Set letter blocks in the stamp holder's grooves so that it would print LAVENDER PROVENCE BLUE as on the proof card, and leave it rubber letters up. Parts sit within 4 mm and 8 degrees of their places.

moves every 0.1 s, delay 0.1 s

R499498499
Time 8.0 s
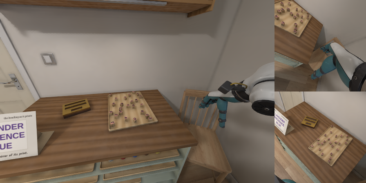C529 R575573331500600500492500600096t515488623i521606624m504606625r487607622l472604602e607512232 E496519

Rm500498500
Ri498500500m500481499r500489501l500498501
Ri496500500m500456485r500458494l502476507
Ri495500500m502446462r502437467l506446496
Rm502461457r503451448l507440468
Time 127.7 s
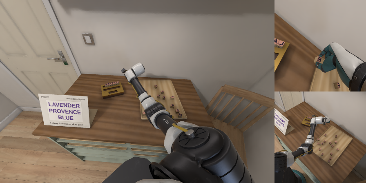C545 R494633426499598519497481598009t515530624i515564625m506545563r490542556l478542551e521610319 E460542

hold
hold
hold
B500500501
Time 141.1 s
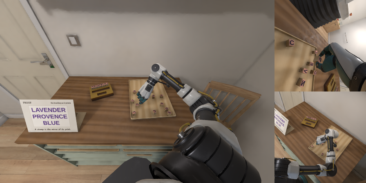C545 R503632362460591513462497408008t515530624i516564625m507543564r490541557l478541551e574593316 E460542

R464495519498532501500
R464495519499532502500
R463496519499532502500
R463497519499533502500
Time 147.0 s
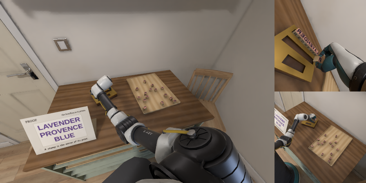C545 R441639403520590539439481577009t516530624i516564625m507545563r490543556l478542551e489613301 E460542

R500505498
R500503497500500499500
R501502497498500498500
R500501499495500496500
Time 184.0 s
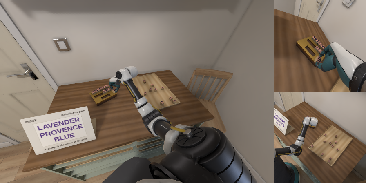C545 R452631387483599499415486551009t515531624i516564625m507545563r490542556l478541551e519616312 E460542

R446504506503521503500
R453504505504518502500
R464504504503514501500
R474502502503511501500
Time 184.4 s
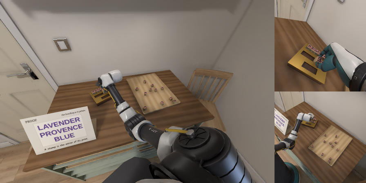C545 R433633391480598507433482572009t515531624i516564625m507545563r490542556l478541551e498615305 E460542

R485501501
R494500499501503500500
hold
hold
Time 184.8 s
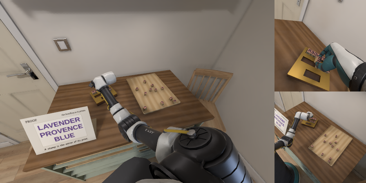C545 R427634392481598510439480576009t515531624i516564625m507545563r490542556l478541551e491613303 E460542

hold
R501507500501501500500
R502514501
R502518501500501500500
R502514500500501500500
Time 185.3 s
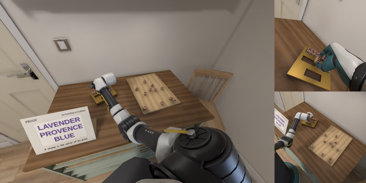C545 R428638392481598510439480577009t515531624i516564625m507545563r490542556l478541551e492614302 E460542

R501509499
R501506498
R501502498499500499500
R501502497498500498500
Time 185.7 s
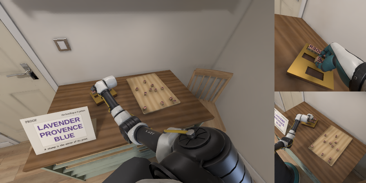C545 R428642392481598510440480577009t515531624i516564625m507545563r490542556l478541551e492615302 E460542

R500501499495500495500
R499502502492500493500
R498502503490500492500
R499502504491500492500
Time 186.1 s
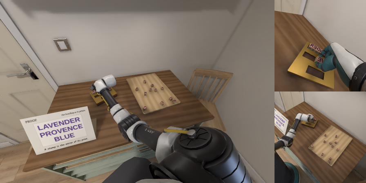C545 R428644393487599503439490579009t515531624i515564625m507545563r490542556l478541551e489609306 E460542

R499500502494500495500
hold
hold
hold
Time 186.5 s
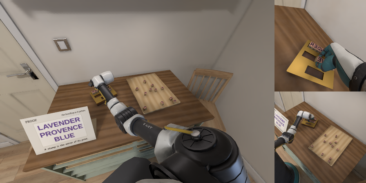C545 R428644393493600495438499579009t515531624i516564625m507545563r490542556l478541551e487605309 E460542

Rt501508498i501491498r500501500
Rt499500500i500499500r500500499
Rt500498500i500502500r500499500
Rt500496500i500504500r500499500
Ri500504500
Rt500497500r500501500
Ri500502500
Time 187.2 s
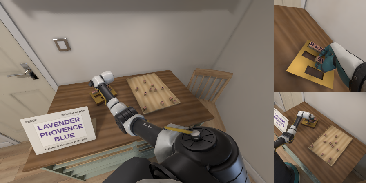C545 R428644393493600495439499579014t515527624i515568626m507545563r490541556l478541551e487605309 E460542

Ri500502500
R500495499
R500488499i500502500
R501480499i500502500
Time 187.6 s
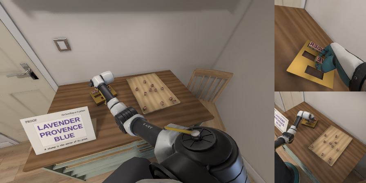C545 R428643393493600495439499579017t515526624i516570626m507545563r490542556l478541551e487605309 E460542

R503474499500501500500t500499500i500499500m500499504r500500503l500499502
R511474499500503499500t500498500i500499500m500499507r500499504l500498505
R522478499501505499500m500499507r500497504l500499504
R535485500501508499500m500500506r500499505
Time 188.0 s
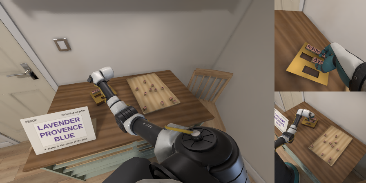C545 R432634394493600496441499581017t515524624i516569626m507543570r490540560l478539555e489606309 E460542

R547493501500511499500m500499503r500500504l501500502
R555496502500514499500m499500502r500501503
R560499501500515498500m499501502r500500502l500500502
R561500501501515498500r500500502l500500502
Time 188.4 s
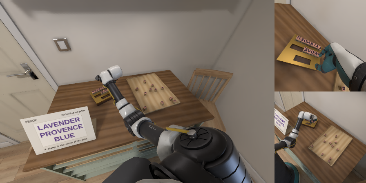C545 R449633394494600498453499589017t515524624i516569626m506543573r490540564l479539557e497612308 E460542

R562501501500515498500
R561502502500514498500i499500500
R562504502500515498500
R562505502500515498500
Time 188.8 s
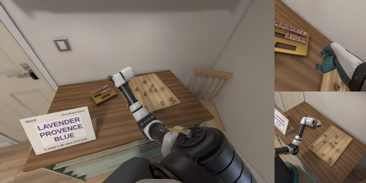C545 R473634396496600499472500596018t515524624i515570626m506544574r490540566l478539559e513619308 E460542

R561506502500515498500
R560507502500514498500
R560508502500514498500
R554508502500513498500
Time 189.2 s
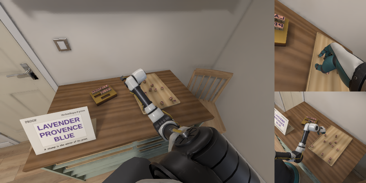C545 R496637397498600500491500600018t515524624i515570626m506544574r490540566l478539559e533621308 E460542

R547506501500512498500
R537505500500509499500
R526503500500506499500
R514501500500504499500
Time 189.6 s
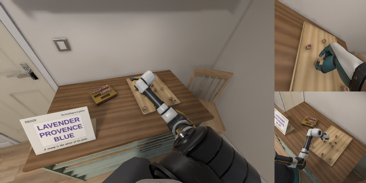C545 R513640398500600500505500600018t515524624i515570626m506544574r490540566l478539559e551617307 E460542

R506500500
R501499499
hold
hold
R500503498
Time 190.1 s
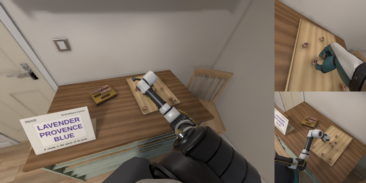C545 R516641398500600500508500600018t515524624i515570626m506544574r490540566l478539559e554616307 E460542

R500507497
R500511497500499500500
R500511498
R499511499
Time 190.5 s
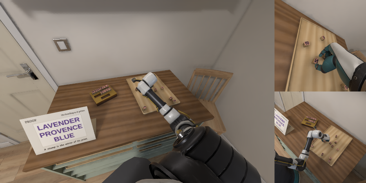C545 R516644397500600500508500600018t515524624i515570626m506544574r490540566l478539559e554617306 E460542

R499510499t500505500i500494500
R499507499
R500504499t500505500i500494500
Rt500505500i500495500
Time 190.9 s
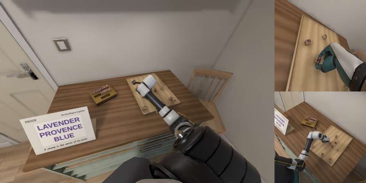C545 R516648397500600500507500600013t515527624i515566626m506544574r490540566l478539559e553619304 E460542

Rt500503499i500495499
Rt501510497i502489496m500500498r500500498l501500499
Rt501516495i503483494m500500497r500500497l501500497
Rt502517494m500500497r500500497
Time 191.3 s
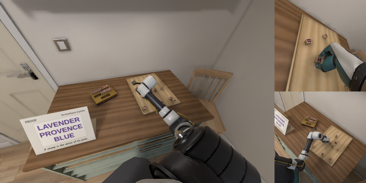C545 R516649397500600500507500600010t515529624i515563625m506544573r490540565l479539558e553619304 E460542

Rt501518495i502484495m500500497r500500497l501500497
Rm500500497r500500497
Ri503483494m500500497r500500497l500500498
Rt502517495m500500497r500500497l500500498
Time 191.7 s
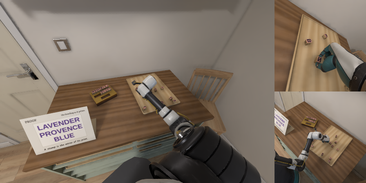C545 R516649397500600500507500600009t515530624i515563625m506544569r490540561l479539555e553619304 E460542

R499498499
Rm500500497r500501497l500501498
hold
Rm500500497
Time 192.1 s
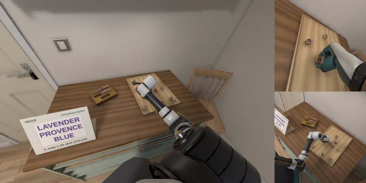C545 R516649397500600500507500600009t515529624i516563625m506544566r490540558l479540552e553619304 E460542

Rm500500497r499501499l500501499
hold
R500493499
R500485499m500501500r500502499l500501500
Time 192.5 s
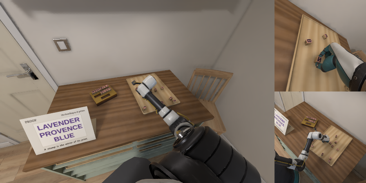C545 R516649397500600500507500600009t515529624i516563625m506544563r490541557l478541551e553619304 E460542

R498475499
R496467498
R488465497501498500500
R477470497502495500500
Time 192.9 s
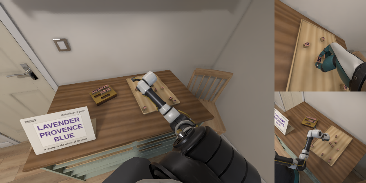C545 R515639397500600500507500600010t515529624i516563625m506545563r490543556l478542551e554617306 E460542

R463479495502491500500
R450486494502489500500
R441491493503487500500
R437494493504486500500
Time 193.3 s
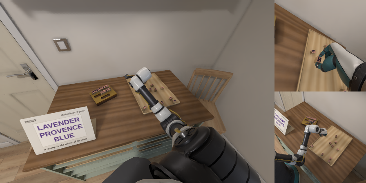C545 R500632396500600503495497600010t515529624i516563625m506545563r490543556l478542551e542619308 E460542

R436495493504485501500
R435496492504485501500
R435497492504485501500
R435498492504485501500
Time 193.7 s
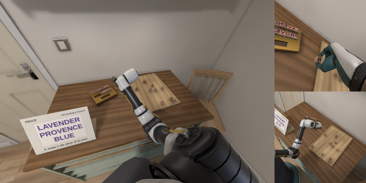C545 R476631394498600508476492597010t515529624i516563625m506545563r490543556l478542551e520622305 E460542

R434499492504485501500
R436501492504486502500
R435502492504485502500
R438503493504486502500
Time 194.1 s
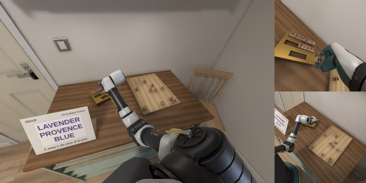C545 R451632391495599512458487590010t515529624i516563625m506545563r490543556l478542551e501620301 E460542

R442502493504487502500
R450503494503489503500
R461502495502491502500
R473501496502493502500
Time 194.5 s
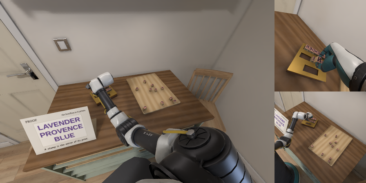C545 R430633390490598514444483581010t515529624i516563625m506545563r490543556l478542551e489615299 E460542

R485499497t503517495
R494499498
hold
hold
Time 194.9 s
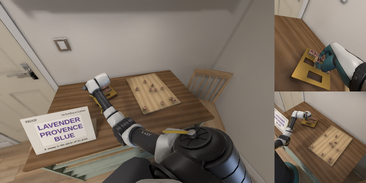C545 R424634389489598515440481578010t516529624i516563625m506545563r490543556l478542551e485612299 E460542

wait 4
R501499498
hold
hold
hold
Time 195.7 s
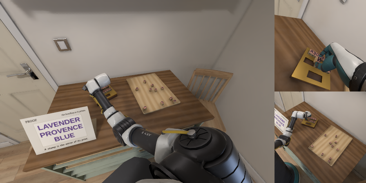C545 R424634389488598515441481578010t516529624i516563625m506545563r490543556l478542551e486613298 E460542

R500506500500498499500
R501513502500496498500
R501517502
R501514500
R500510498
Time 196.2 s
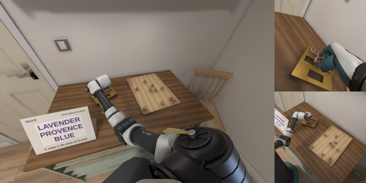C545 R425638390490598515438482576010t516529624i516563625m506545563r490543556l478542551e487613299 E460542

R501506498
R501503497500500499500
R501501497498500498500
R500502499495500496500
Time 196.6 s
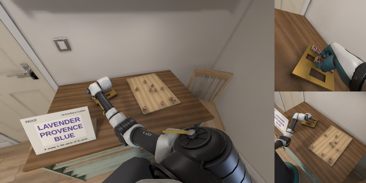C545 R425642390490598515437482576010t516529624i516563625m506545563r490543556l478542551e487614299 E460542

R499502502492500493500
R498503503490500492500
R498502503491500492500
R499500502494500495500
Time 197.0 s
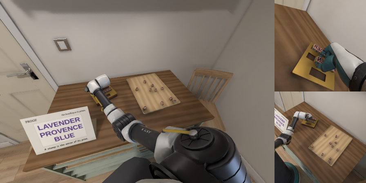C545 R425644390497600506436494577010t516530624i516563625m506545563r490543556l478542551e484608303 E460542

hold
hold
hold
Rt501513496i502487496
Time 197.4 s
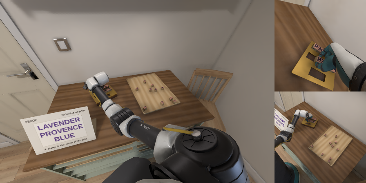C545 R425644391502600500436501577010t516530624i516563625m506545563r490543556l478542551e483604306 E460542

Rt500504499i500496499
Rt500499500i500501500
Rt500497500i500503500
Rt500496500i500504500
hold
Rm500499503r500499502l500499501
